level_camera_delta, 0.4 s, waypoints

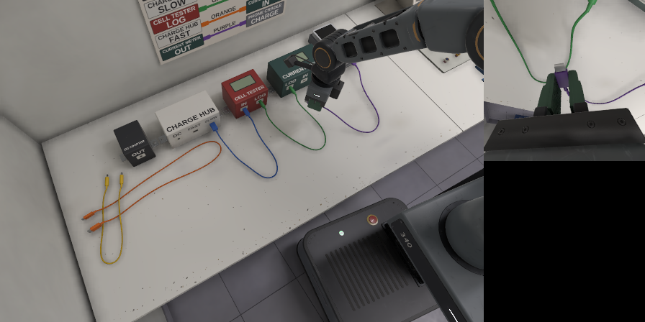R 199 696 505, 1 100 -1, 46 0 89, 15. Base. Camera 793, -1 90 43, 100 1 0

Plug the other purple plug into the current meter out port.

R495501562501562499495 B500500500
